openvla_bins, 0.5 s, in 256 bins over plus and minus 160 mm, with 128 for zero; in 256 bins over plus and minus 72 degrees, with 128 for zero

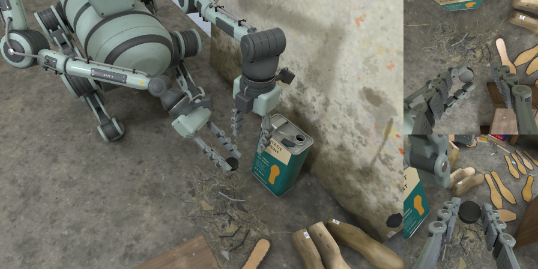R 67 60 761, 68 72 13, -58 64 -51, 34. L 113 6 710, 3 66 75, 70 53 -49, 62. Camera 915, -1 -63 -78

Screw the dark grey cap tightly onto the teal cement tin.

129 125 130 128 128 128 1 117 143 119 132 115 116 135
